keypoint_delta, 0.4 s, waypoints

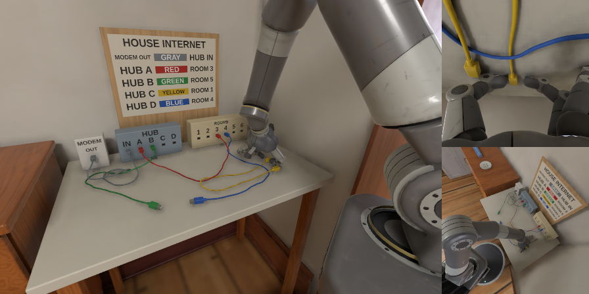R 196 396 740, 31 86 40, -69 -8 72, 29, tips 0 -27 157, 30 125 157, 0 25 160, -30 125 157. Base. Camera 1223, 0 42 91, 100 -1 0

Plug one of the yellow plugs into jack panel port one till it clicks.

R499503500486499514513502487t500506501i500500500m500491500r500500501 B500500500
